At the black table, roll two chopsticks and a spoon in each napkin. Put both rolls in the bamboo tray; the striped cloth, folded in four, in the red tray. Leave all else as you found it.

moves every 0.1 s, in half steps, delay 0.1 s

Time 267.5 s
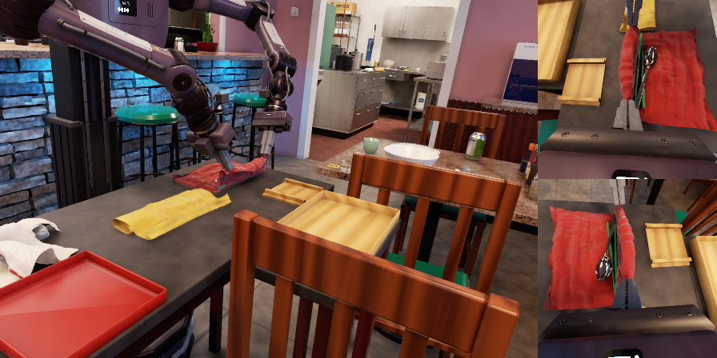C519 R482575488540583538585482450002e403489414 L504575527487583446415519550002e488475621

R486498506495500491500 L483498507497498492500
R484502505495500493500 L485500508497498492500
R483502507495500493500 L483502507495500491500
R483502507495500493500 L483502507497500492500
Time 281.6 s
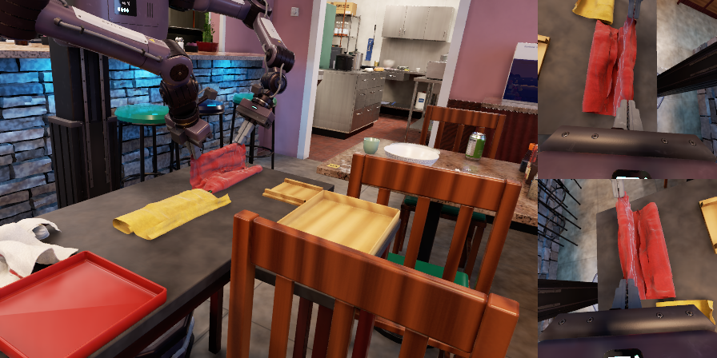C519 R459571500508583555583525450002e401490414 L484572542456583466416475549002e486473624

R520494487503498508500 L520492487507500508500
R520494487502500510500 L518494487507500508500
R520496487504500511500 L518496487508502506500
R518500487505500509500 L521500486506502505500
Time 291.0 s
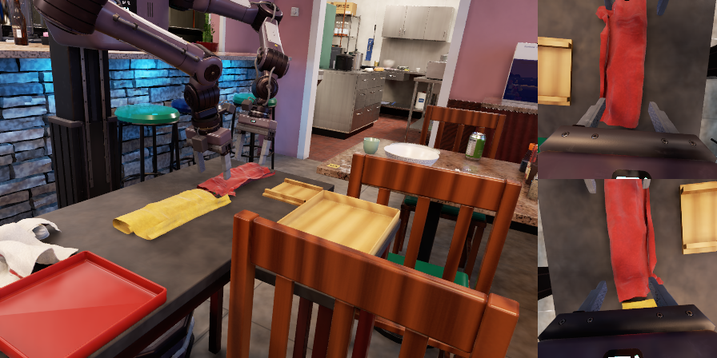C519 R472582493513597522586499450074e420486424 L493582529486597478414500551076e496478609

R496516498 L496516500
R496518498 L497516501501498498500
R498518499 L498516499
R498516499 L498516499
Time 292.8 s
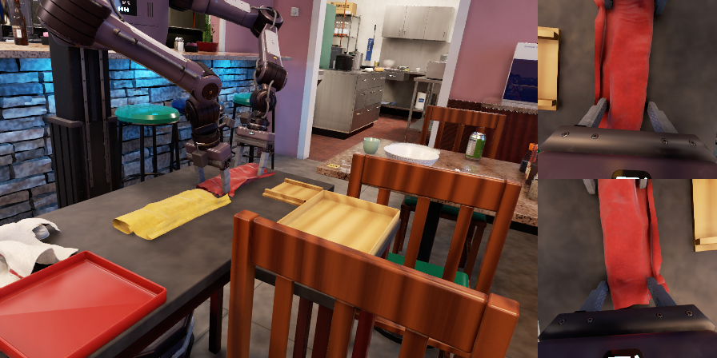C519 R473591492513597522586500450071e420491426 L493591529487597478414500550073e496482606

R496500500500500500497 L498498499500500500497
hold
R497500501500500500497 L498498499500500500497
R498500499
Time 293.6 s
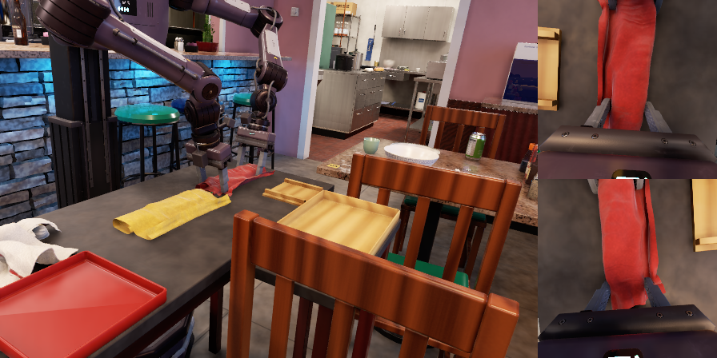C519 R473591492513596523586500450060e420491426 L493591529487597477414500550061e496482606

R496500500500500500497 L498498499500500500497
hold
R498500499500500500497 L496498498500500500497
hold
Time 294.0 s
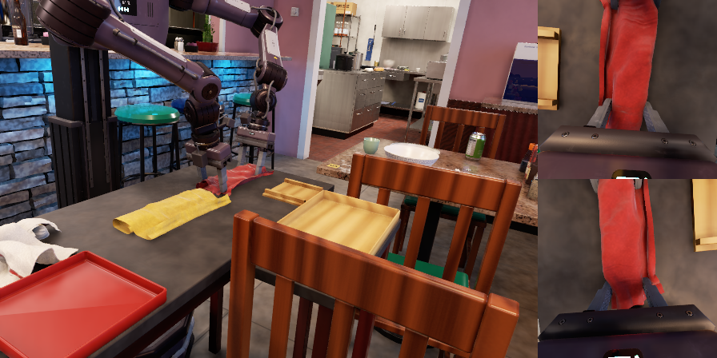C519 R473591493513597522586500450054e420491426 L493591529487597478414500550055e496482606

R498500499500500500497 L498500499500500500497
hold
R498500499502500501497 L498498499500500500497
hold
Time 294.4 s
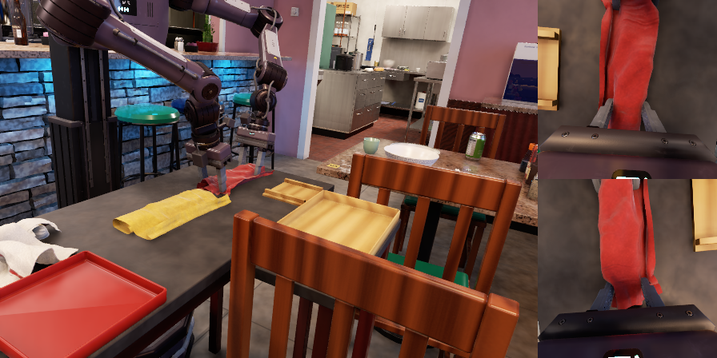C519 R473591492513597522586500450048e420491426 L493591529487597478414500550049e496482606

R496500500500500500497 L497498501500500500497
hold
R497500501499500502497 L498500499500500500497
L496500498
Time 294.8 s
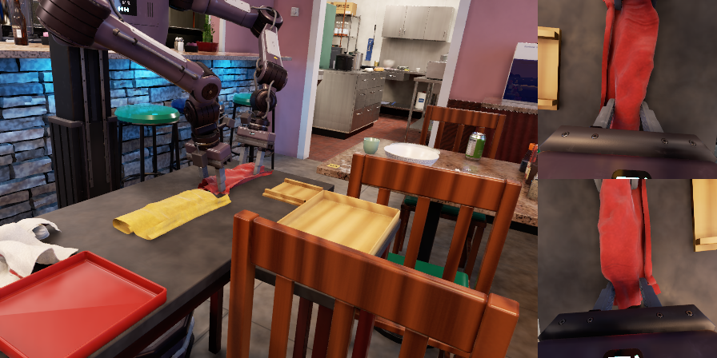C519 R473591493513597522586500450042e420491426 L493591529487597478414500550043e496482606

R498500499500500500497 L496498498500500500497
hold
R496500498502500501497 L498498499500500500497
hold
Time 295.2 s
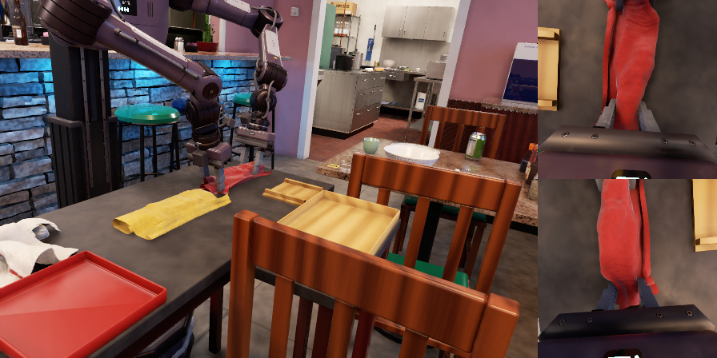C519 R473591493513597522586500450036e420491426 L493591529487597477414500550038e496482606

R497502501500500500497 L497500501501500498497
hold
R497500501500500500497 L497498501500500500497
L498498499
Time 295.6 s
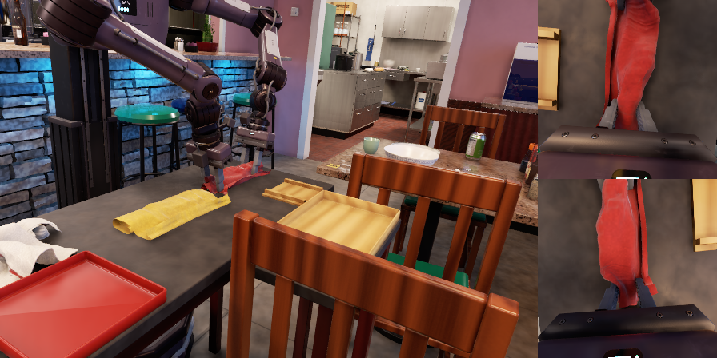C519 R473591492513597522586500450031e420491426 L493591529487597478414500550032e496482606

R497500501500500500497
hold
hold
hold
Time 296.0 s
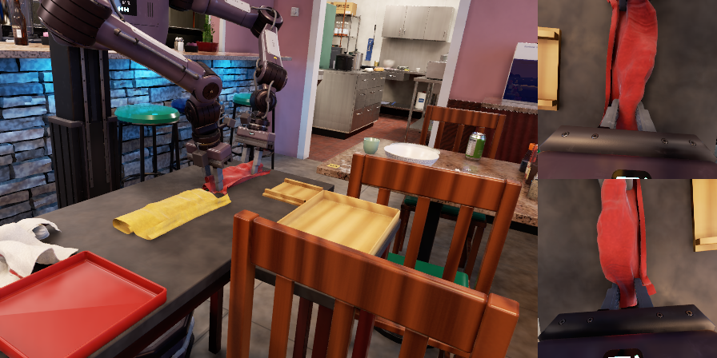C519 R473591493513597522586500449025e420491426 L493591529487597478414500550029e496482606

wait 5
L497496501
R496496498 L497494501
R496492498 L498490499
R498490499 L498486499
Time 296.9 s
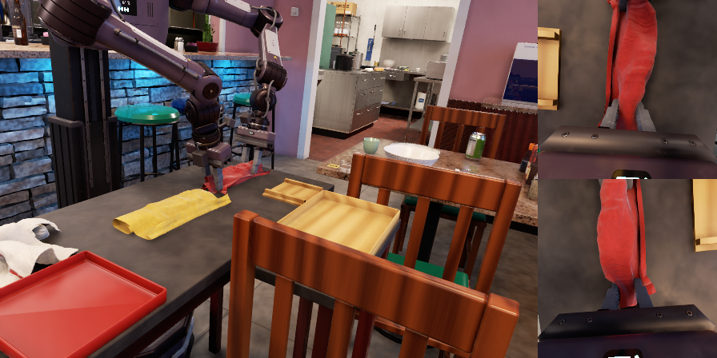C519 R472590493513597522586500450025e420490426 L493590529487597478414500550029e496481606

R498488499 L498486499
R498488499 L498488499e504492496
R498490499 L498488499e505490494
hold
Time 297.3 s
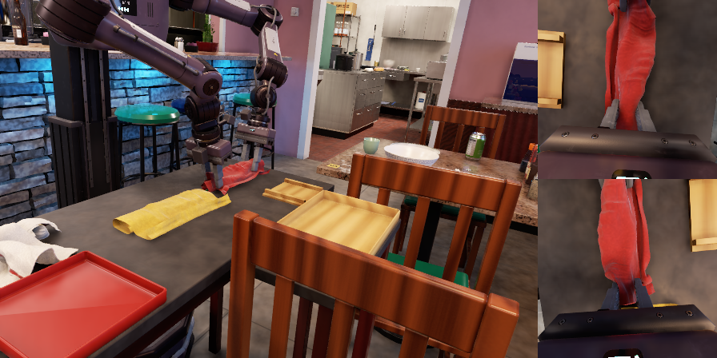C519 R473588492513597522586500450025e420489425 L493588529487597478414500550029e496480607

R498496499501500498500 L497496501
L497498501
hold
hold
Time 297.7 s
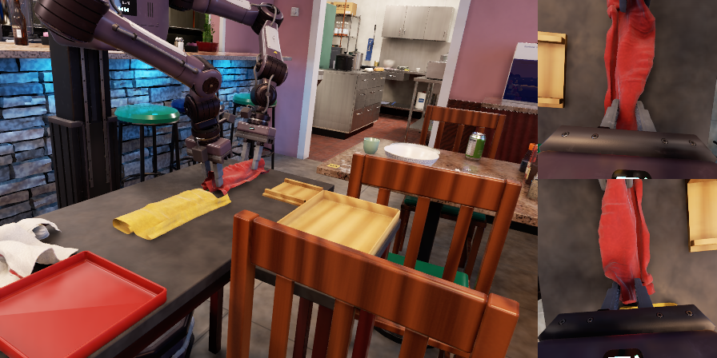C519 R473588492513597522586500450025e419489425 L493587529487597478414500550029e496479607

hold
hold
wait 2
R497498501500500500497 L498500499500500500497
hold
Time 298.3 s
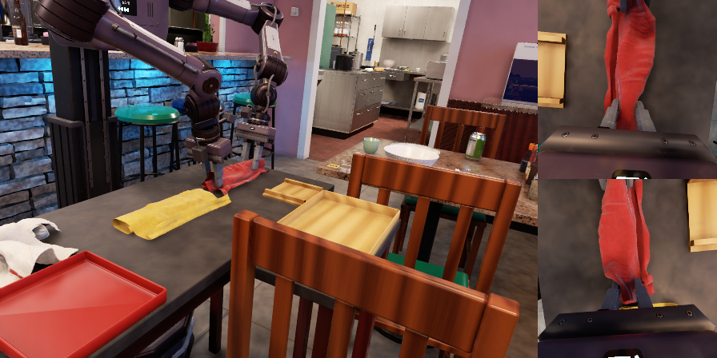C519 R473588492513597522586500450025e419489425 L493587529487597478414500550029e496479607

hold
hold
R496500498500500500497
L497498501500500500497
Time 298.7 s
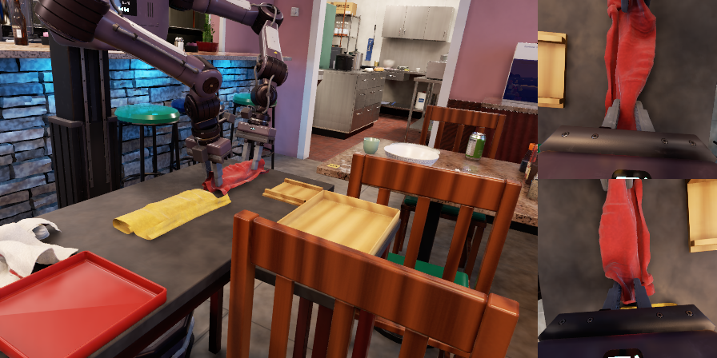C519 R473588492513597522586500450020e420489425 L493587529487597478414500550026e496479607

R498498499500500500497
L498498499500500500497
R498498499500500500497
L498498499500500500497
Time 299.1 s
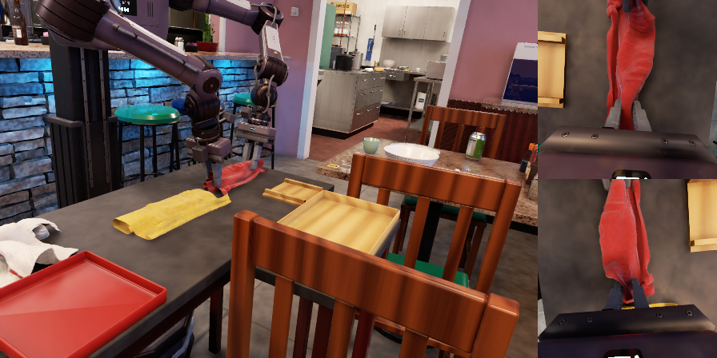C519 R473588492513597522586500450014e420489425 L493587529487597477414500550020e496479607

R497500501501500498497
L497498501501500498497
R496498498500500500497
L497498501500500500497
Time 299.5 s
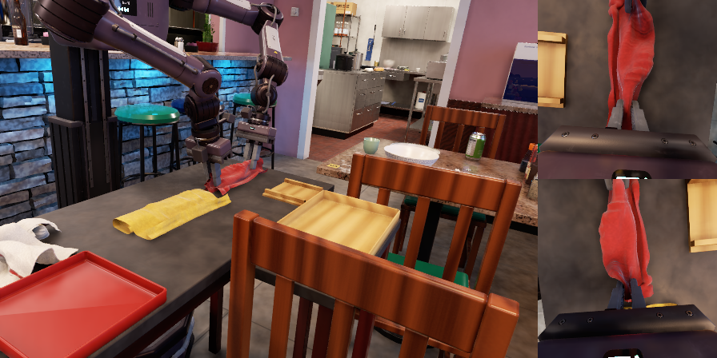C519 R473588493513596523586500450006e419489425 L493587529487597478414500550014e496479607

R498498499500500500497
L498500499500500500497
hold
hold
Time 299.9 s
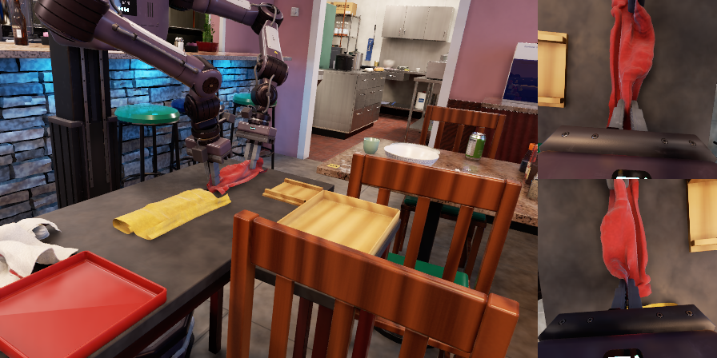C519 R472588492513597523586500450003e419489425 L494587529487597477413500550011e496479607

hold
R498500499500500500507
hold
hold
hold
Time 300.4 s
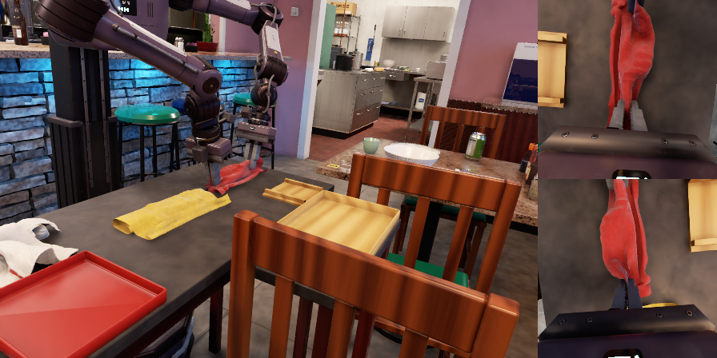C519 R473588492513597523586500450003e420489425 L493587529487597477413500550011e496479607

hold
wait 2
L497498501500502500506
hold
L496500498
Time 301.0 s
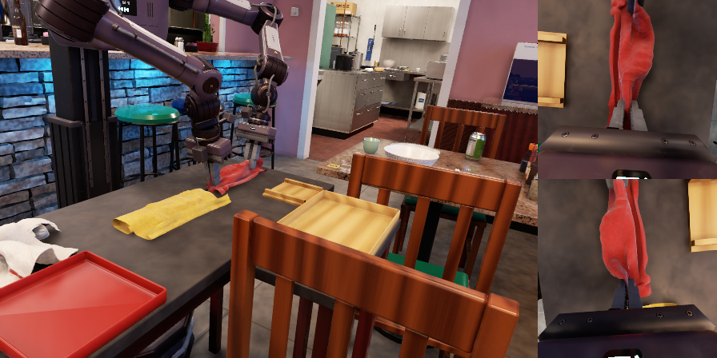C519 R473588492513597523586500450003e420489425 L493587529487596477414500550011e496479607

hold
L498498499
hold
L498494499
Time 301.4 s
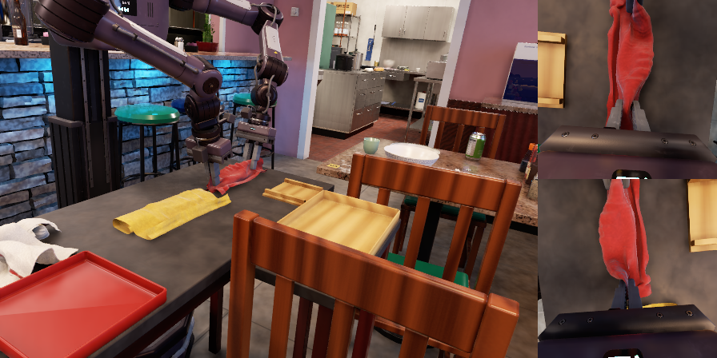C519 R473588492513597523586500450003e420489425 L493587529487597477414500551017e496479607

L496492498
L496490498
L498490499
L498492499
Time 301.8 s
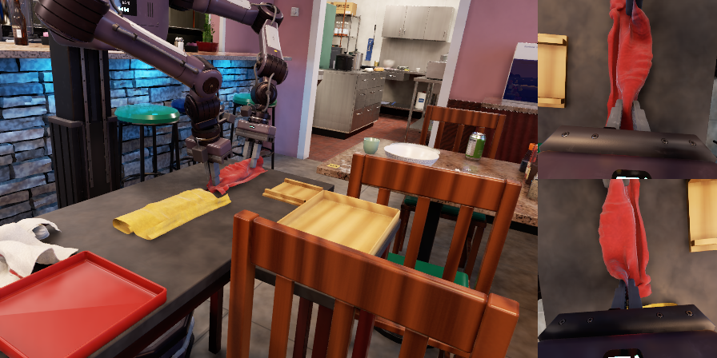C519 R473588492513597523586500450003e420489425 L493585529487597478414500551017e496479607

hold
hold
hold
L497498501501502498497
hold
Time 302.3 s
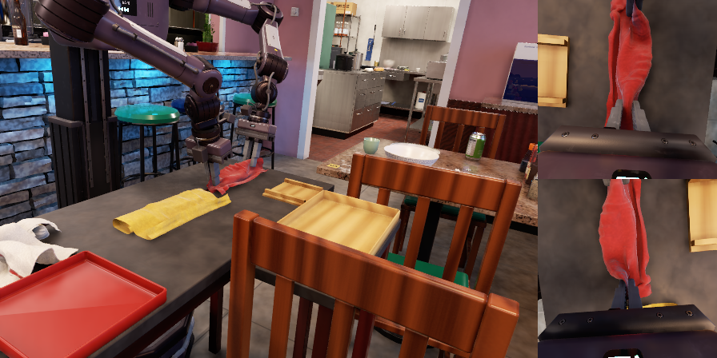C519 R473588492513597523586500450003e420489425 L493585529487597478414500551017e496478608

L496498498500500500500
hold
hold
L497498501500500500497
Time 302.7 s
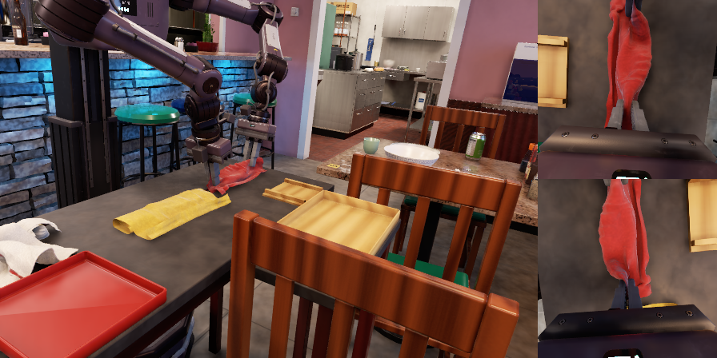C519 R473588492513597523586500450003e420489425 L493585529487597478414500551014e496478607

hold
L498498499500500500497
hold
L498498499500500500497
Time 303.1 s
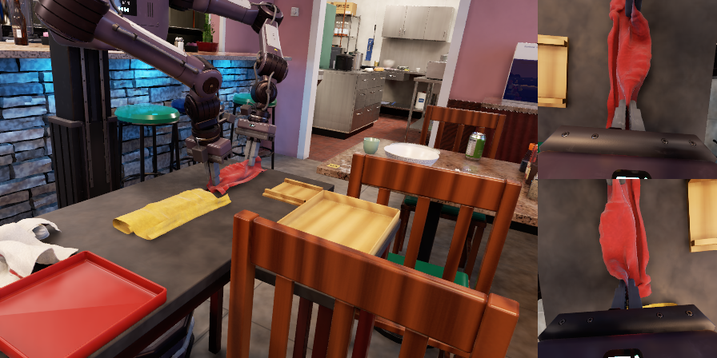C519 R473588492513597523586500450003e420489425 L493585529487597478414500551006e496478608

hold
hold
hold
hold
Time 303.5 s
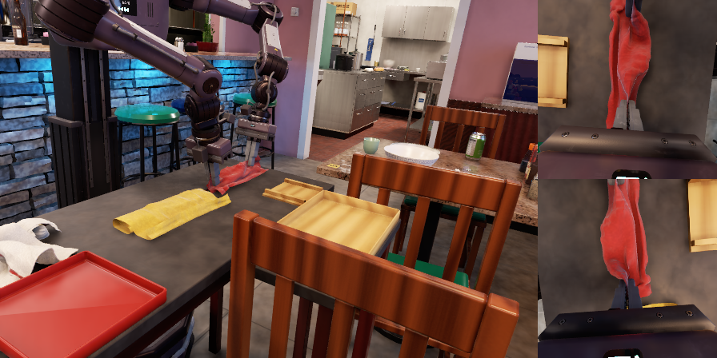C519 R473588492513597523586500450003e420489425 L493585529487597478414500551003e496478608

L497500501501500498507
hold
L496498498
hold
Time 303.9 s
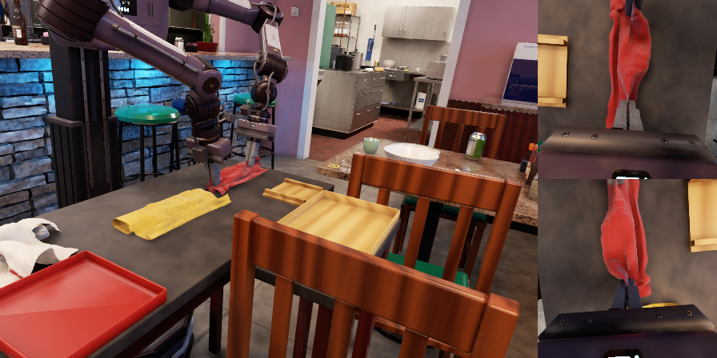C519 R473588492513597523586500450003e420489425 L493585529487597478414500551003e496478608

hold
hold
hold
hold
R498498499500500500504 L497498501500500500504
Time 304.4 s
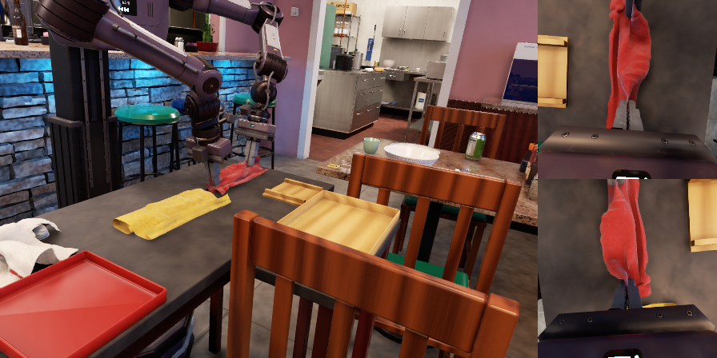C519 R473588492513597523586500450003e420489425 L493585529487597478414500551003e496478607

hold
hold
hold
hold
hold
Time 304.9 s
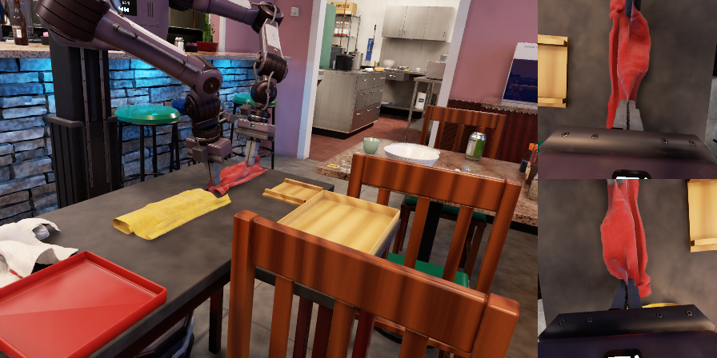C519 R473588492513597523586500450003e420489425 L493585529487597478414500551003e496478608

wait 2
R497496501
R497494501 L498496499
R498492499 L498492499
R496490498 L498490499
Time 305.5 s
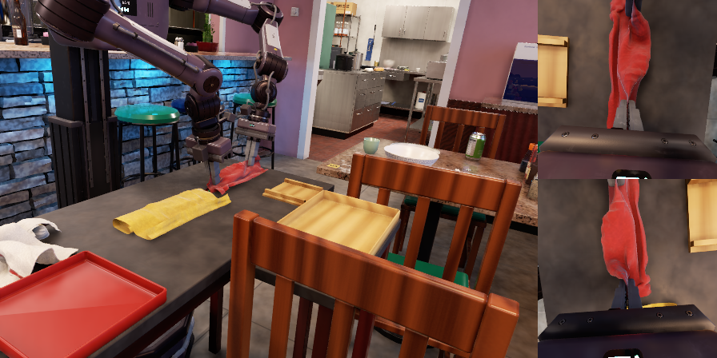C519 R473587493513597523586500450003e420489425 L493584529487597478414500551003e496478608

R496488498 L498490499
R498488499 L498490499
R498488499 L498488499
R496488500 L497488501
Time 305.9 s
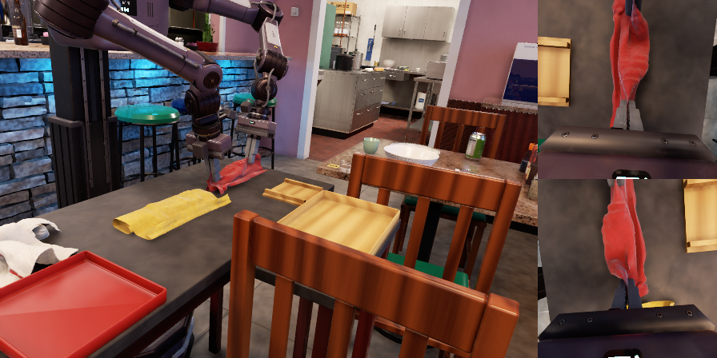C519 R473585492513597523586500450003e420488425 L493582529487597478414500551003e496477608

R496488500501502498500 L497490501
R498488499 L496490500
R498488499 L496488498
R497488501 L498488499
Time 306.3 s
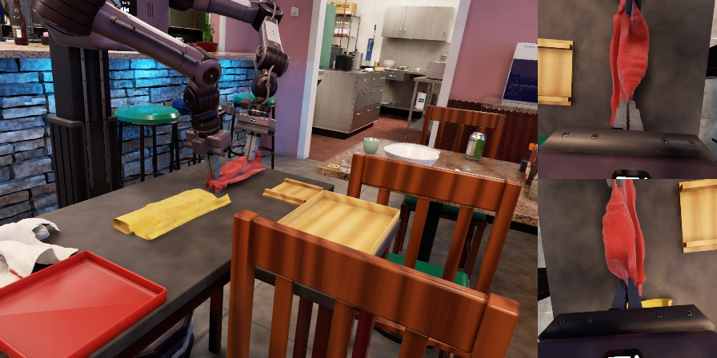C519 R473582492514596523586500449003e419487424 L493580529487597478414500551003e496477609

R497488501 L500490500500498500500
R498488499 L498490499
R498488499 L497488501
R496488498 L497490501
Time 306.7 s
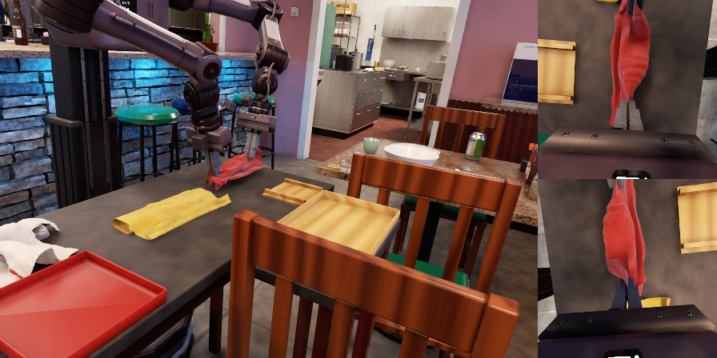C519 R473580492514596523586500449003e419486423 L493578529487597478414500551003e496476609

R496490498 L496492498
R498494499 L496494498
R498496499
hold
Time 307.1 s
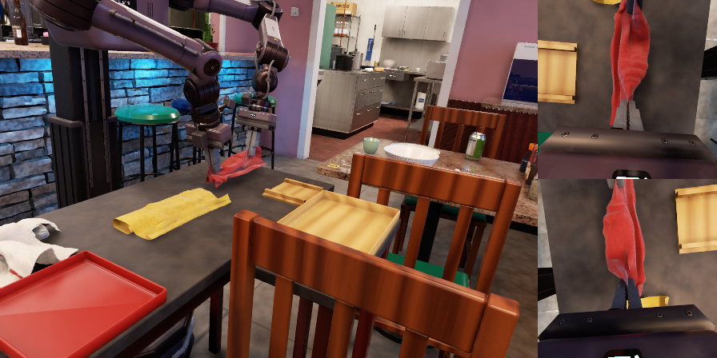C519 R473578492514596523586500449003e419485423 L493577529487597478414500551003e496475610

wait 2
L498496499
R496494498 L498494499
R499488497 L499488497
R500482496498500499500 L500480496
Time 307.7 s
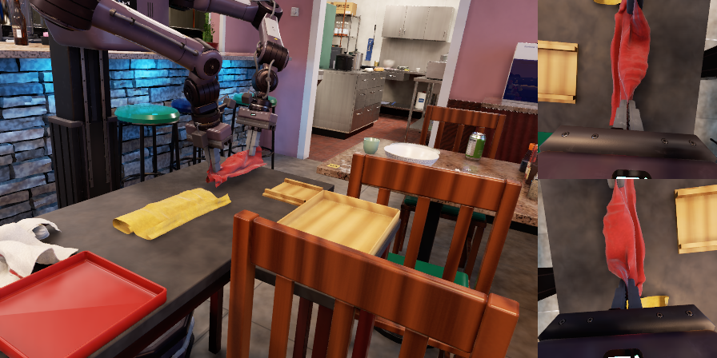C519 R473578492514596523586500449003e419485423 L493577529487597478414500551003e496475610

R500478496 L501476494
R501474494 L501474494
R502474492 L504476493499500502500
R503478490499500502500 L504478491
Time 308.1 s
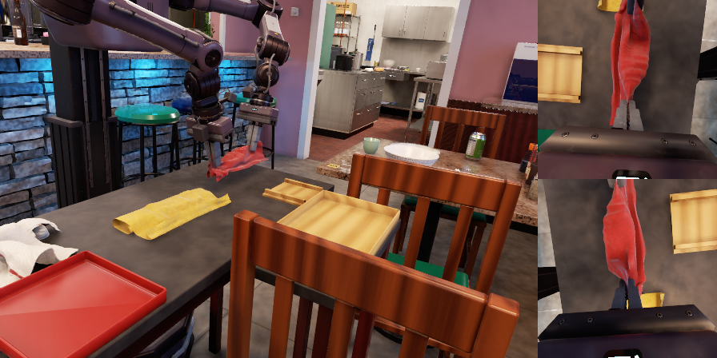C519 R473574491514597522586499449003e419482422 L494572528487597478414500551003e496474610

R504480487 L504480487
R508482484 L506482483
R507484481 L507484481
R507486481 L507484481
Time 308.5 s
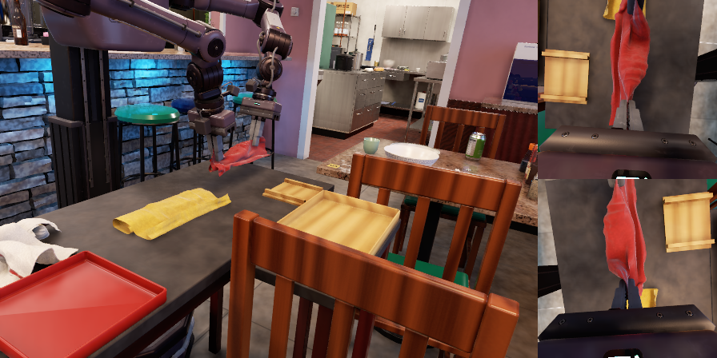C519 R475569489513597521586500449003e419480421 L496568525486596477414500551003e497473609

R506486483 L509484482
R504488487 L507486486
R503492490 L503492490
R500494496 L500496496
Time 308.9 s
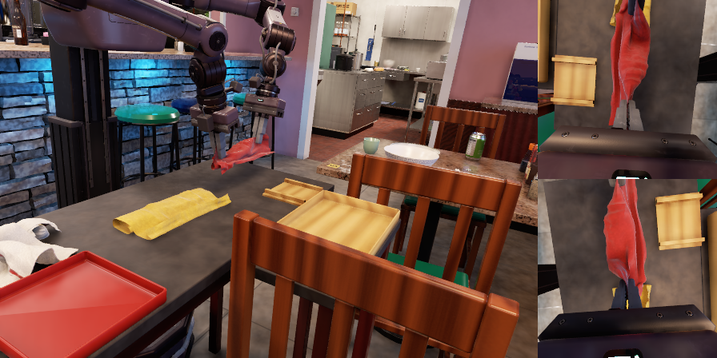C519 R477567485513597522586500449003e418478420 L498565521486596477414500551003e498472606

hold
R498498499
hold
hold
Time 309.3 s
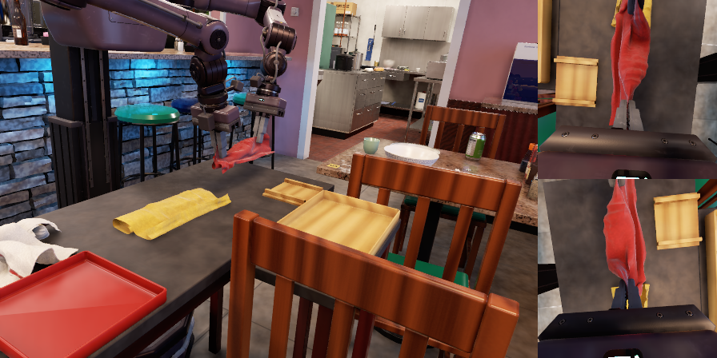C519 R477566484513597522586500449003e418477420 L498565521486596477414500551003e498472605

hold
B505497500
B513493500
B523488500
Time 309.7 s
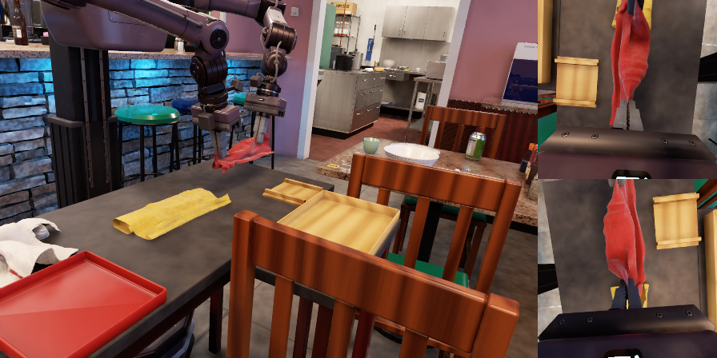C519 R478566483513597521586499449003e418477419 L499564520486596477414500551003e499472605

B532483500
B539479500
B542477500
B543477500
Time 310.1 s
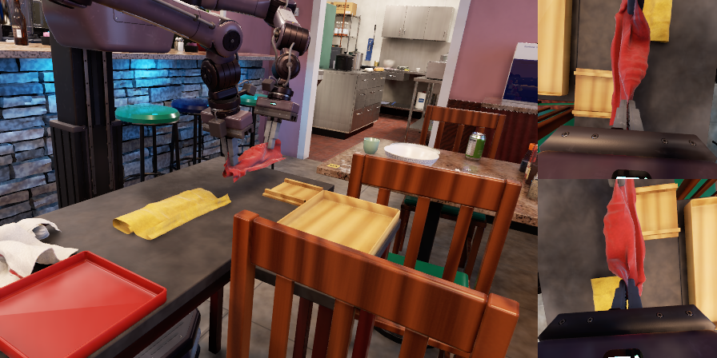C519 R487566468513597522586500449003e426477406 L508565505486596477414499551003e507472591

B541478501
B537480501
B530483500
B522488500
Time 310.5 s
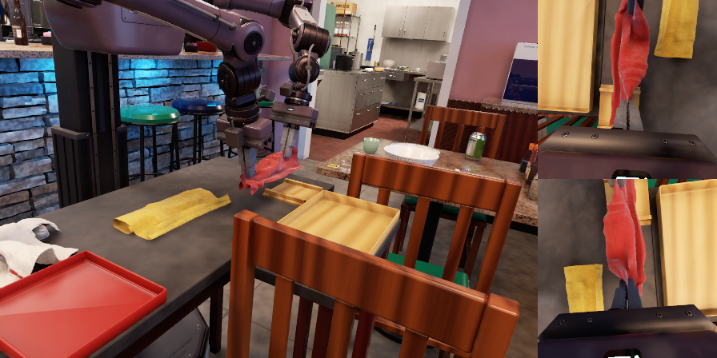C519 R498566450513597522586500449003e438477385 L519565486486596477414499550003e519472571

B513493500
hold
hold
hold
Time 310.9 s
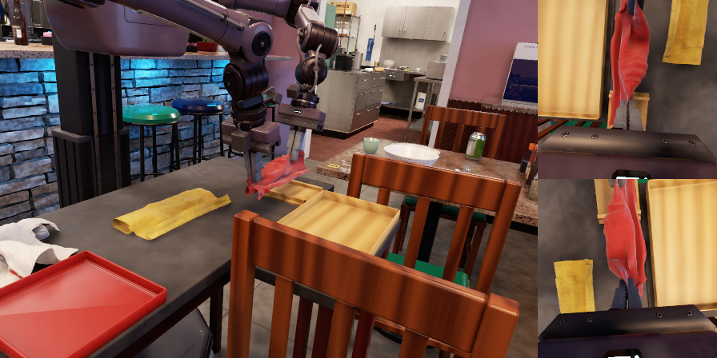C519 R500566446513597522586500449003e440477382 L521565483486596477414499550003e521472568

hold
hold
hold
hold
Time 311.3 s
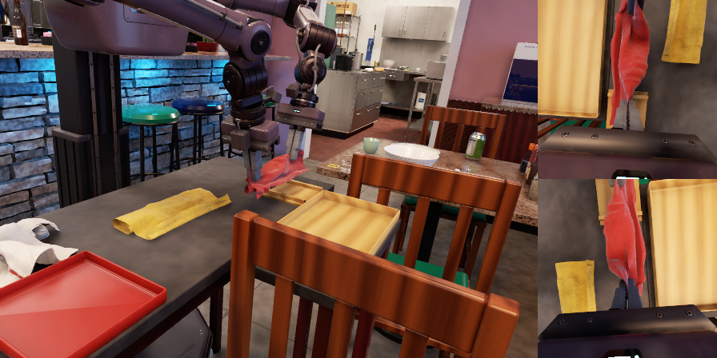C519 R500566447513597521586500449003e440477382 L521565483486596477414500550003e521472568

hold
hold
hold
hold
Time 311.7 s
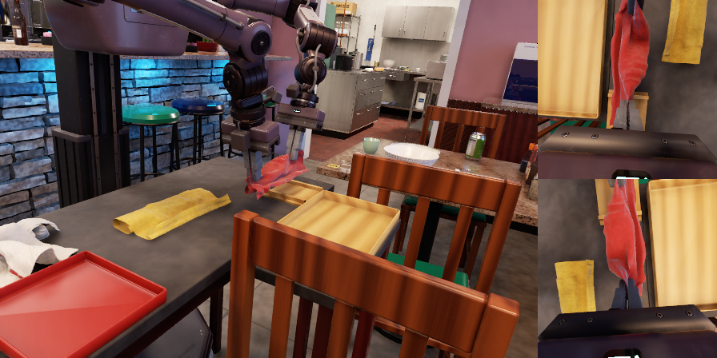C519 R500566447513597522586500449003e440477382 L521565483486596477414500550003e521472568

R502500496 L502500496
R505500494 L504500493
R511500487 L511500487
R520500481 L520500481
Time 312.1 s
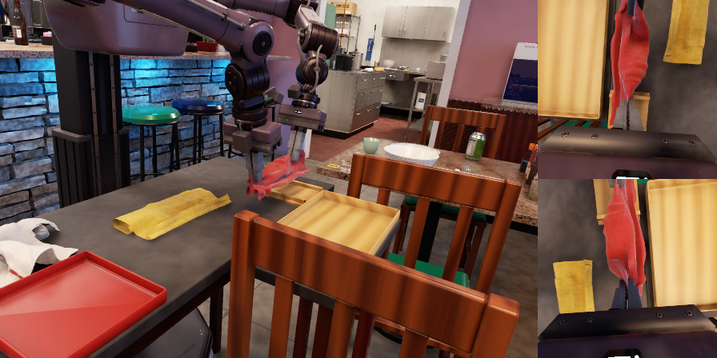C519 R501566446513597522586500449003e441477382 L522565482486596477414500550003e521472567

R528500476 L529500474
R532502471 L532502471
R533502469 L534502472
R532502471 L534502472
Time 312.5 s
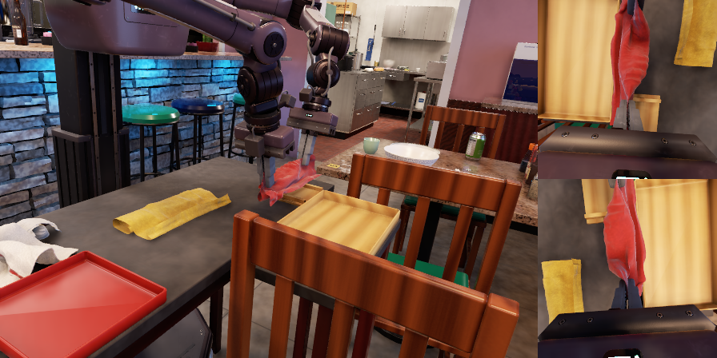C519 R508567440513597522586500449003e442477383 L529566477486596477414499550003e523472561

R531500473 L532500471501500498500
R532502471501500498500 L532500471
R533502469 L532502471
R532502471 L532504471
